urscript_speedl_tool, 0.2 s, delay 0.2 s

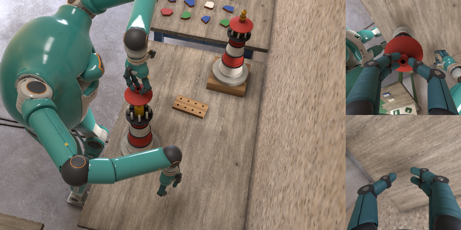R 45 1371 641, 0 100 0, 57 0 82, 30, tips 0 -24 145, 12 23 146, -12 23 147. L -71 1092 882, 1 100 0, 73 0 -69, 15, tips 0 18 145, 12 -13 147, -12 -14 147. Base. Camera 1504, 4 82 58, 100 -4 0

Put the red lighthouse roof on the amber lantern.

speedl(in_tool([0.000, 0.000, 0.000, 0.00, 0.00, 0.00]), a=5) # right
rq_move(196) # right
set_thumb([0.000, 0.000, 0.000]) # right
set_index([0.000, 0.000, 0.000]) # right
set_middle([0.000, 0.000, 0.000]) # right
speedl(in_tool([0.002, 0.000, 0.023, 0.10, 0.01, 0.00]), a=5) # left
rq_move(255) # left
set_thumb([0.000, 0.000, 0.000]) # left
set_index([0.000, 0.000, 0.000]) # left
set_middle([0.000, 0.000, 0.000]) # left
set_base([0.000, 0.000, 0.00])
